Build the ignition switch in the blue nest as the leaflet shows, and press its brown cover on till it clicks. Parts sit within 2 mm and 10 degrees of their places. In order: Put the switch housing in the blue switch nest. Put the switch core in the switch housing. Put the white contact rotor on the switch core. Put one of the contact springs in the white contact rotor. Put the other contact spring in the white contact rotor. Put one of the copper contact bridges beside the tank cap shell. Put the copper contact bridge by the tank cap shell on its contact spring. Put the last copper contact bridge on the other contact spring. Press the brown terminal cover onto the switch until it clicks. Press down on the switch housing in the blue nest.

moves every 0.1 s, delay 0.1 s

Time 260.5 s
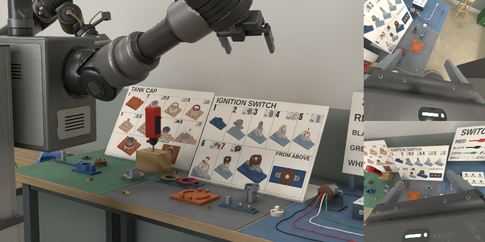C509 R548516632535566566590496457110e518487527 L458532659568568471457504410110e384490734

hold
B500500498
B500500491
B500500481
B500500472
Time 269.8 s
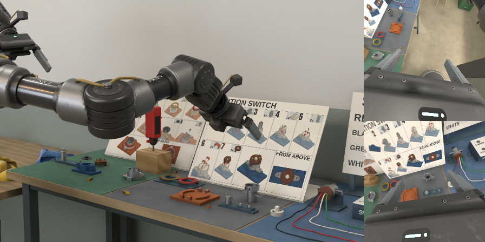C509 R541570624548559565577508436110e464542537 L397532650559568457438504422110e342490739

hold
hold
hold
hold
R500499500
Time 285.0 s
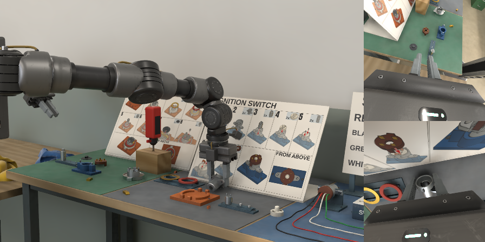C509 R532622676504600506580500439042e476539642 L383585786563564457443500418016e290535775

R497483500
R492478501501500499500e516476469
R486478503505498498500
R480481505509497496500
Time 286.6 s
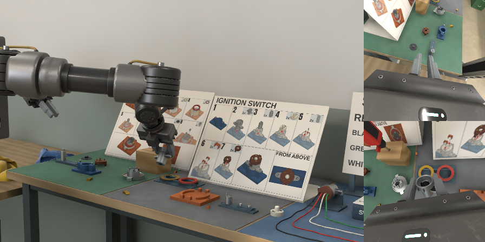C509 R488599689524573564591507458042e488537585 L383585786563564457443500418016e290534775

R448500514518494492500
R451501512518494492500
R455502510517494493500
R458503510517494493500
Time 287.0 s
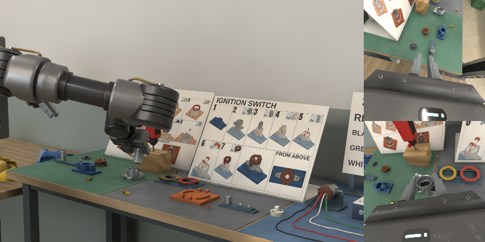C509 R468599695525554580594506467042e485550582 L383585786563564457443500418016e290534775

R459504510518495492500
R460506509518495492500e468568504
R463506508517496492500e467560507
R472504506512497494500
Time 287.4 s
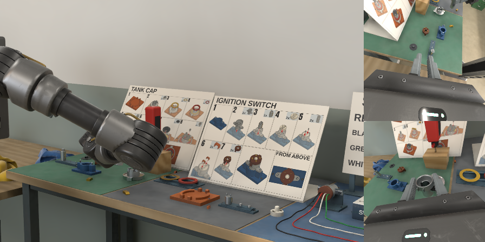C509 R452600698523532592597503475042e476574582 L383585786563564457443500418016e290534775

R481504504508498496500
R491501502
R496501501502500499500
hold
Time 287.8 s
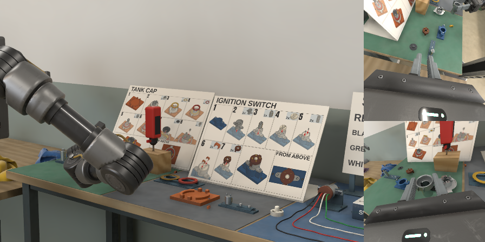C509 R444602700522519596598500478042e468586584 L383585786563564457443500418016e290534775

hold
hold
R493499509
R486499519
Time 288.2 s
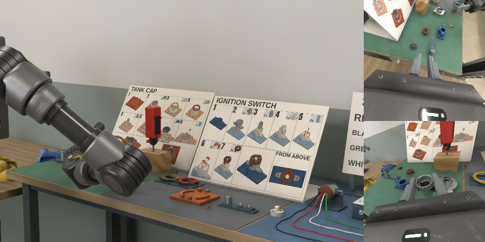C509 R444602700522518596597500477042e468587584 L383585786563564457443500418016e290534775

R479499530
R476500535500501500500
R475500536e478522544
R474500536500501500500e476520545
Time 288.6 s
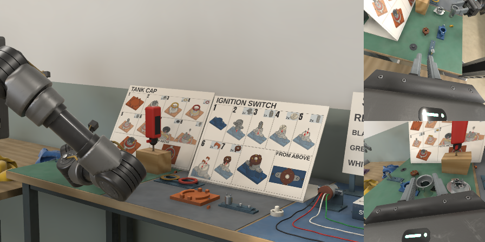C509 R437601710522518596597500477042e463594595 L383585786563564457443500418016e290534775

R474499536500501500500e475516544
R474499536500501500500
R479500530
R484503523
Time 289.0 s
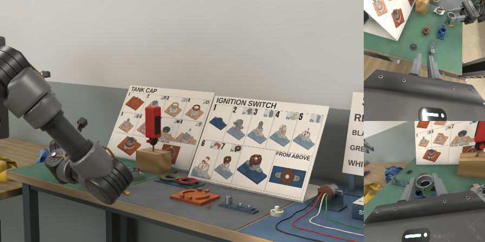C509 R427602725524518595597500476042e453601612 L383585786563564457443500418016e290534775

R491505512
R496506504
R500507499
R500506499
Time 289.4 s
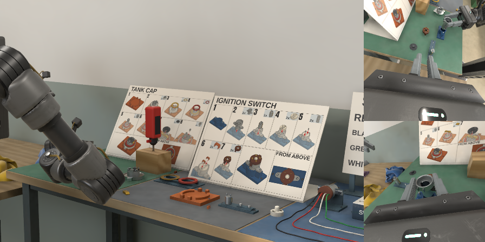C509 R422604731524518595597500476042e448603619 L383585786563564457443500418016e290534775

R500504499
R500502500
hold
hold
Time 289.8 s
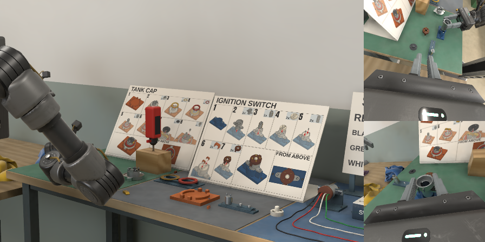C509 R422605731524518595597500476042e448603618 L383585786563564457443500418016e290534775

hold
hold
hold
R500500499
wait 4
R500500499500501500500
R500502499
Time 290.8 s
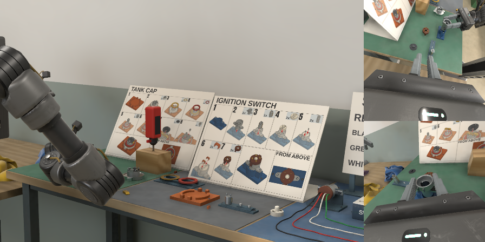C509 R422606731524518595597500476042e448603618 L383585786563564457443500418016e290534775

R499503500
R499504500
R499505500
R500505499
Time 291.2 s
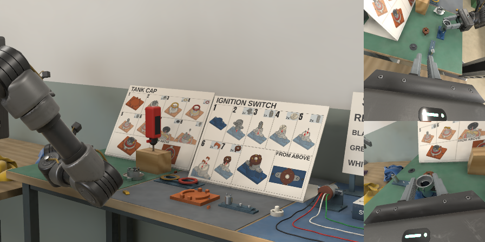C509 R422607731525518595597500475042e447604618 L383585786563564457443500418016e290534775

R500505500
R500505500
R500505500
R500505499
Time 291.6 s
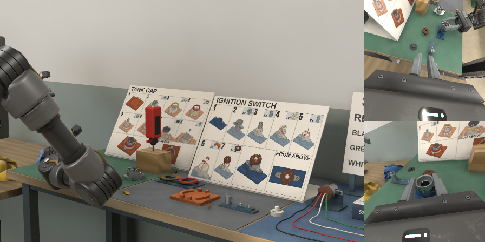C509 R422609731525518595597500475042e446604617 L383585786563564457443500418016e290534775

R501505499
R501506500
R501508500
R501505500
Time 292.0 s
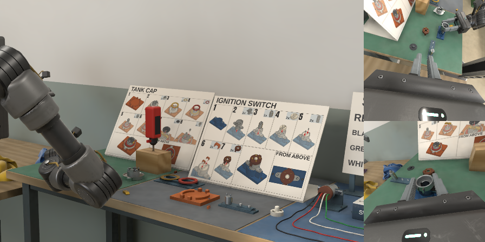C509 R422611731524518595597500475042e446605617 L383585786563564457443500418016e290534775

hold
hold
R500502500500500499512
hold
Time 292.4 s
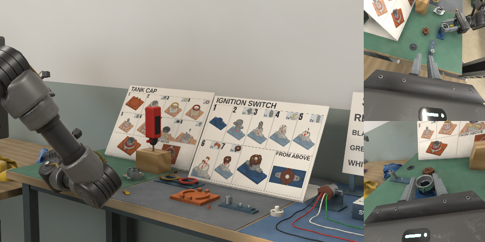C509 R422612731524518595597500475042e446605616 L383585786563564457443500418016e290534775

hold
R501502500499501500500
hold
R500500500
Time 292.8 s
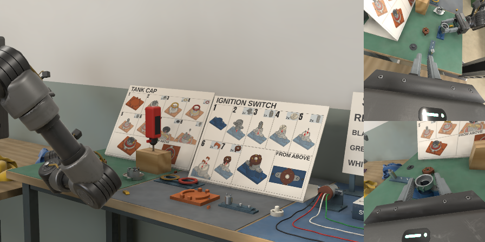C509 R422612731525518595597500475054e446605616 L383585786563564457443500418016e290534775

hold
hold
R500492500 L502507493500501501500
R501485499500500500474 L504516487501502501500
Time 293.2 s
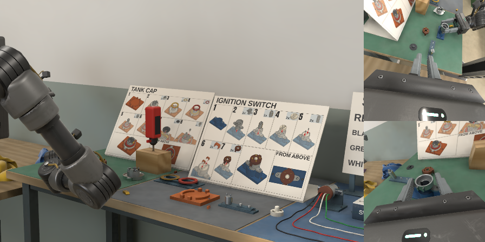C509 R422612731525518595597500475054e446605616 L383585786563564457443500418016e290534775

R506477495 L506526478502503502500
R513475488499501500500 L506531474502504503500
R528478476498503501500e526485482 L507532472502504503500
R541486463496504502500 L508529473502504503500
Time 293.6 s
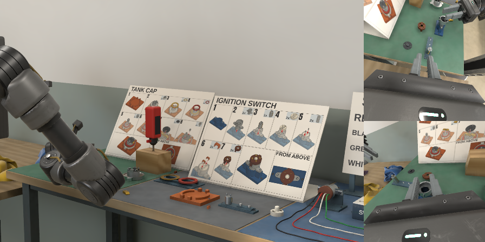C509 R425603728525519595597500474028e448603616 L384595778559567455439500420016e291539775

R546492458495504502500 L507523479
R546493459496504502500 L504515486501502501500
R545493460496504502500 L501508494
R544494460496504502500e535459454
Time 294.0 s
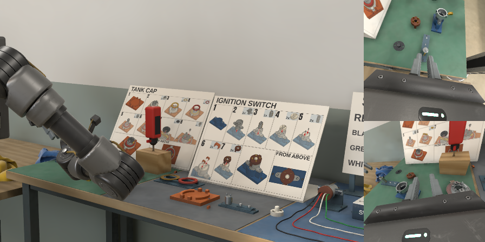C509 R443600712530526592595501469028e462594601 L387603770556569454436500423016e292544774

R545494459496504502500
R546495459496504502500
R545495459496504502500
R545495458495504502500
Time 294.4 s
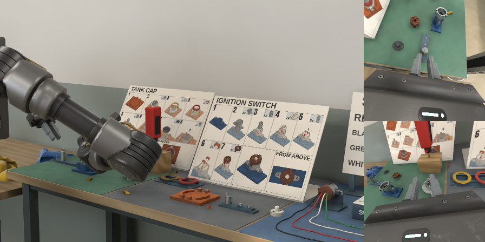C509 R460598696534531589593502464028e474577583 L387604770556569454436500423016e293545774

R544496459495504502500 L499500500
R545496459495504503500
R545497459495504503500
R545497458495504502500
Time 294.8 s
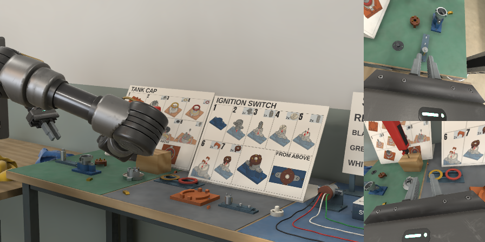C509 R478596679537538585591503458028e478558564 L387604770556569454436500423016e292545774

R545497459495504502500
R546497458495504502500
R544497459496504502500
R545498458496504502500
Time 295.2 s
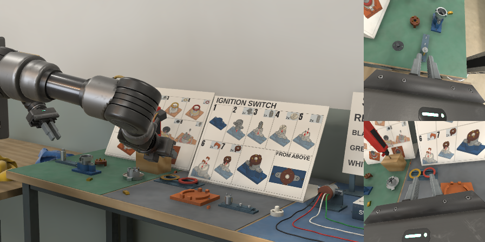C509 R496595663541544580588502453028e475543549 L387604770556569454436500423016e292545774

R545498458496503502500
R545498459496503502500
R545498458496504502500
R544499459495504502500
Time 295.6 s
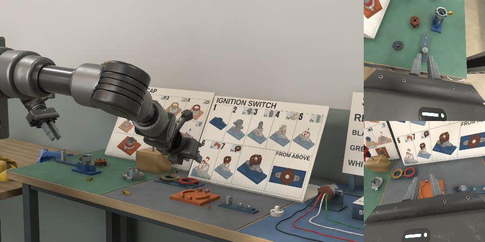C509 R514594646543550575586503449028e470533539 L387604770556569454436500423016e292545774

R544499459495504502500
R544500459495504502500
R545500457495505503500
R544500458495505503500
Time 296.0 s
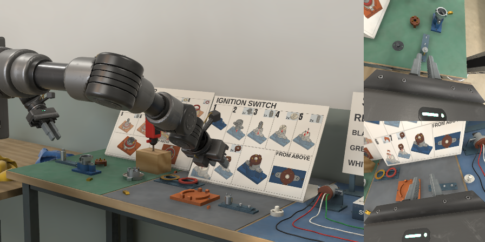C509 R531594630545556570583502445028e467529535 L387604770556569454436500423016e292545774

R545500458495505502500
R544500459495504502500
R541501462496504502500
R537500466496504502500
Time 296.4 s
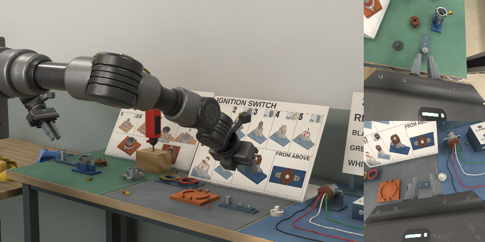C509 R549594613547562563580501440028e467528535 L387604770556569454436500423016e292545774

R525500476
R514500487
R505500495499501500500
hold
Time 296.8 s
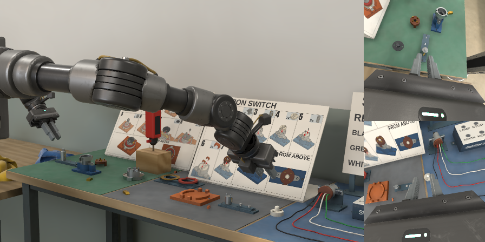C509 R558595605548564560578500438028e469530538 L387604770556569454436500423016e292545774

hold
hold
L507501494
L514503488
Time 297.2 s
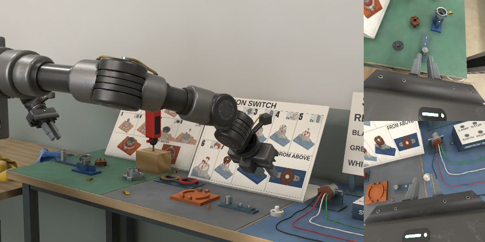C509 R558594604548564559578500437028e469530538 L387604770556569454436500423016e292545774

L519506483
L519507483500499500500
L515509486
L509511491
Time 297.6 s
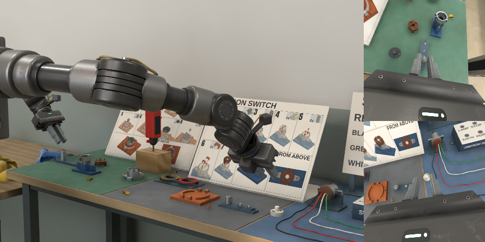C509 R558595604548564559578500437028e469530538 L394606764556569455437500422016e297547774

L504511496
L501509500500500500500
L500506501
L500504500
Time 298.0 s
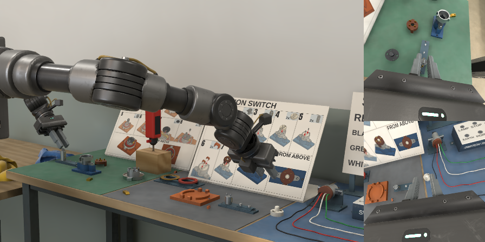C509 R558594604548564559578500437028e469530538 L396610762556569455437500422016e299550773

L500503499
hold
hold
L499500500500500500484
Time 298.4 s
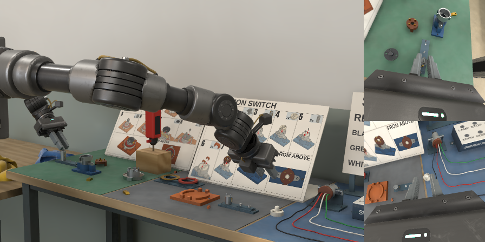C509 R558594604548564559578500437028e469530538 L396611762556569455437500422016e299550773

hold
hold
hold
hold
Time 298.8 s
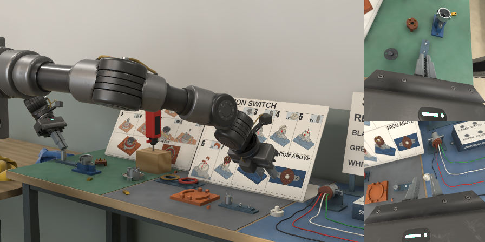C509 R558594604548564559578500437028e469530538 L396611762556569455437500422003e299550773

hold
L500495500
L501489499
L504481494
L509477485
L518477471
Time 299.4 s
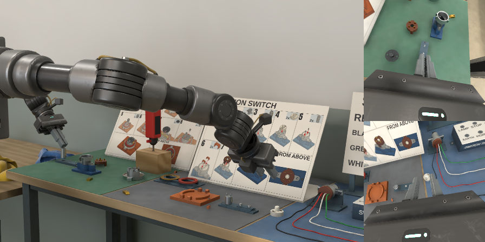C509 R558594605548564559578500437028e469530538 L396609762556570455437500422003e299549773

L525481459500501500500
L529484452
L528485454
L522489463
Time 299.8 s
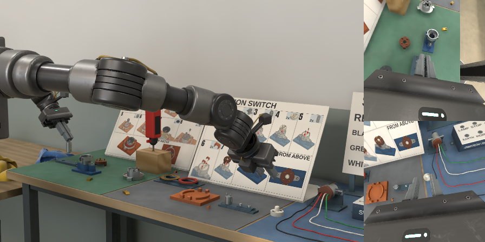C509 R558594604548564559578500437028e469530538 L405600747555570454437500423003e305548773

L515491474
L508495486
hold
hold
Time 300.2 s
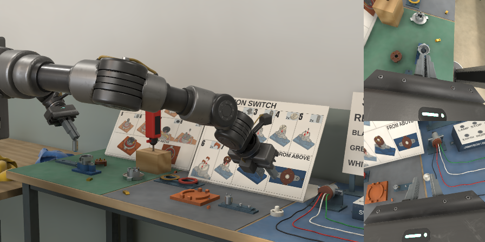C509 R558594604548564559578500437028e469530538 L412596736555570454437500423003e312549772

hold
L511500492
L522500483
L528501477
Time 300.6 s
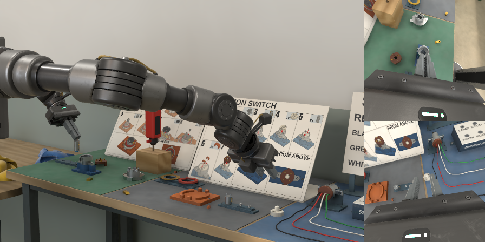C509 R558594605548564559578500437028e469530538 L415596734556569454437500423003e313549772

L525504480
L515508488
L504511496
L499510501
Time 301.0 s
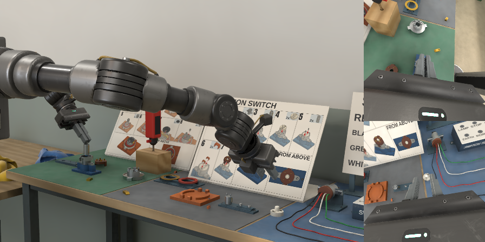C509 R558595604548565559578500437028e469530538 L423599727555570454437500423003e323550769

L499508501
L500504500
L500502499
hold
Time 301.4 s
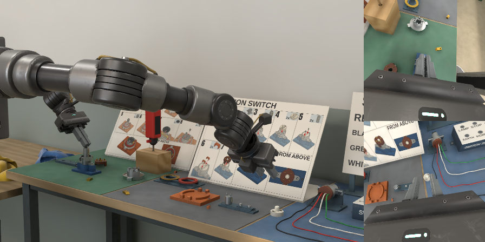C509 R558594605548564559578500437028e469530538 L423601727556569454437500423003e323552768

hold
hold
hold
hold
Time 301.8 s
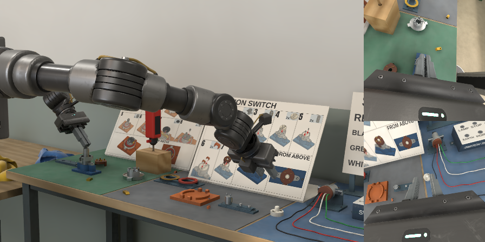C509 R558594605548564559578500437028e469530538 L423602727556569454437500423003e323553768

L500500500
L500501500
L500503500
L500505500
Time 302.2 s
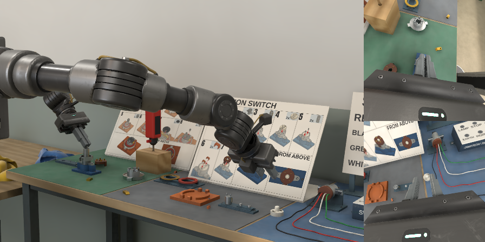C509 R558594604548564559578500437028e469530538 L423602727556569454437500423003e323553768

L500506500
L500506500
L500506500
L500505500
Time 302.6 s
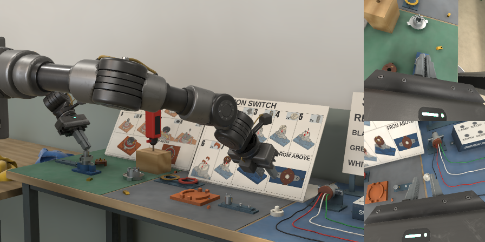C509 R558594604548564559578500437028e469530538 L423604727555569454436500423003e323554768

L500505500
L500505500
L500506500
L500506500
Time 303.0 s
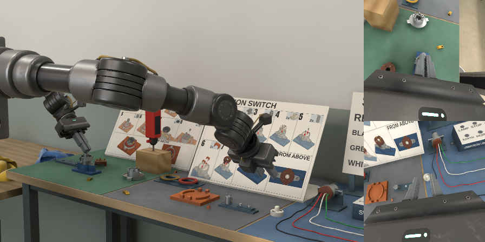C509 R558594604548564559578500437028e469530538 L423606727555570454437500423003e323555767

L500506500
L500505500
L500505500
L500506500
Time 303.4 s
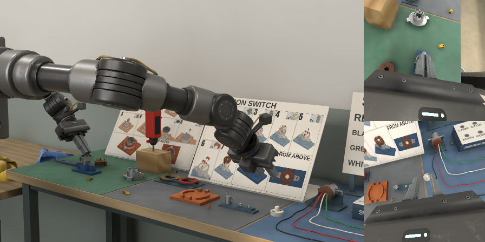C509 R558594604548564559578500437028e469530538 L423609727555569454436500423003e323556767

L500506500
L500506500
hold
hold
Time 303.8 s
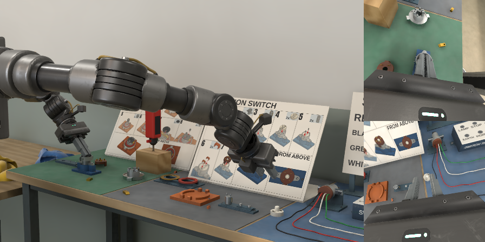C509 R558594604548564559578500437028e469530538 L423611727556569454437500423003e323558767

hold
L500501500500500500510
L500501500500500500506
hold
hold
